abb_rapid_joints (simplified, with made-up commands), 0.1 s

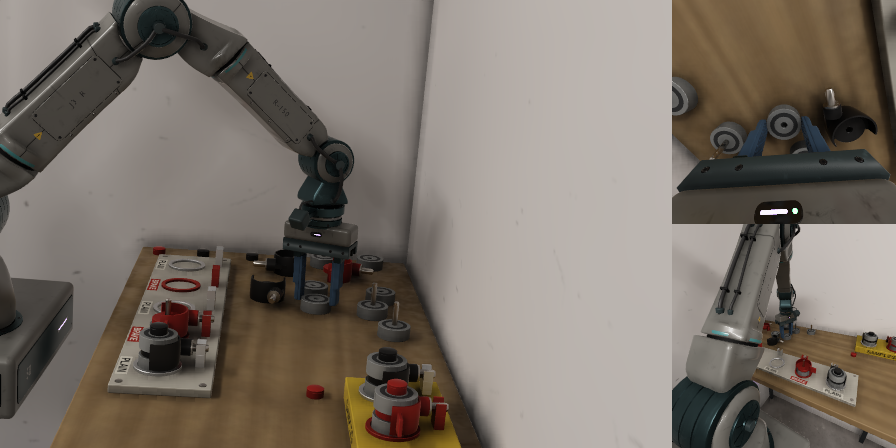R joints -8 36 15 97 -11 48 -43, 570 172 26, 1 1 -100, -94 33 -1, 49. Torso joints 463. Camera 534 -1403 543, 4 97 -24, 100 -2 8
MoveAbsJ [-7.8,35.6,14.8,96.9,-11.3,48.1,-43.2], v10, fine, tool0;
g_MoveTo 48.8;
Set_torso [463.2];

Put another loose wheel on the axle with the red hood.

MoveAbsJ [-6.4,31.8,15.2,99.5,-10.3,49.1,-43.6], v200, fine, tool0;
g_MoveTo 42.9;
